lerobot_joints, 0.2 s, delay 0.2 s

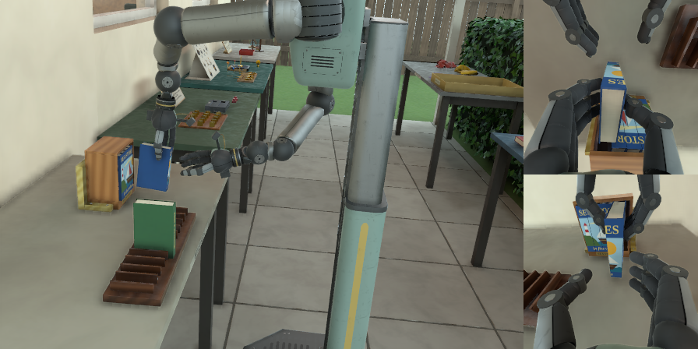R joints -9 26 -63 100 51 -6 106, 441 -65 108, 94 20 -26, 21 -98 -1, 56, tips 0 -37 145, 23 36 147, 0 36 147, -23 36 147. L joints 83 -4 -110 72 -69 -7 79, 525 -64 152, 10 2 -100, -4 100 1, 22, tips 0 21 145, 23 -18 146, 0 -18 147, -23 -18 147. Torso joints 922. Base. Camera 62 1460 682, 8 -93 -35, -99 -11 6
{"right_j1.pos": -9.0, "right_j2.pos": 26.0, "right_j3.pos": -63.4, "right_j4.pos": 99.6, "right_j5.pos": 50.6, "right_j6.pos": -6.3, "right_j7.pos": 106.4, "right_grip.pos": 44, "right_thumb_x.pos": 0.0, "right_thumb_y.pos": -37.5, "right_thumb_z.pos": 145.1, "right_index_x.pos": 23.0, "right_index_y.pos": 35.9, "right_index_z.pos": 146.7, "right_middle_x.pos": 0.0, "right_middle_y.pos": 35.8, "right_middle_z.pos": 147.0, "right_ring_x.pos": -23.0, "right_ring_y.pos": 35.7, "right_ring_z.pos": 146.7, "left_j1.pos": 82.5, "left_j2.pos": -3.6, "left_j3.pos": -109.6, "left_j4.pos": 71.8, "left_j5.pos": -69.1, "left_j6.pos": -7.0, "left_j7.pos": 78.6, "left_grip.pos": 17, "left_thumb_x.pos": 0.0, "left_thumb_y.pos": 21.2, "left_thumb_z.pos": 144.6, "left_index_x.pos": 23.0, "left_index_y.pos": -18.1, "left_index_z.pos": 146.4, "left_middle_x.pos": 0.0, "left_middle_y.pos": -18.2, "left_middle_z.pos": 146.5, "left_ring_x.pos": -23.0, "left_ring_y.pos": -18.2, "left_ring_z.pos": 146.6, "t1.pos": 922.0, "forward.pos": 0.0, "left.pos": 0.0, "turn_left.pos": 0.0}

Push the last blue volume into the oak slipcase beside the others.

{"right_j1.pos": -9.0, "right_j2.pos": 26.0, "right_j3.pos": -63.4, "right_j4.pos": 99.6, "right_j5.pos": 50.6, "right_j6.pos": -6.3, "right_j7.pos": 106.5, "right_grip.pos": 44, "right_thumb_x.pos": 0.0, "right_thumb_y.pos": -37.6, "right_thumb_z.pos": 145.0, "right_index_x.pos": 23.0, "right_index_y.pos": 35.8, "right_index_z.pos": 147.2, "right_middle_x.pos": 0.0, "right_middle_y.pos": 36.0, "right_middle_z.pos": 147.0, "right_ring_x.pos": -23.0, "right_ring_y.pos": 35.3, "right_ring_z.pos": 146.8, "left_j1.pos": 81.8, "left_j2.pos": -6.4, "left_j3.pos": -109.7, "left_j4.pos": 68.2, "left_j5.pos": -68.8, "left_j6.pos": -6.8, "left_j7.pos": 77.9, "left_grip.pos": 6, "left_thumb_x.pos": 0.0, "left_thumb_y.pos": -8.3, "left_thumb_z.pos": 130.0, "left_index_x.pos": 23.0, "left_index_y.pos": -1.3, "left_index_z.pos": 139.6, "left_middle_x.pos": 0.0, "left_middle_y.pos": -2.4, "left_middle_z.pos": 139.8, "left_ring_x.pos": -23.0, "left_ring_y.pos": -1.4, "left_ring_z.pos": 139.8, "t1.pos": 922.0, "forward.pos": 0.0, "left.pos": 0.0, "turn_left.pos": 0.0}
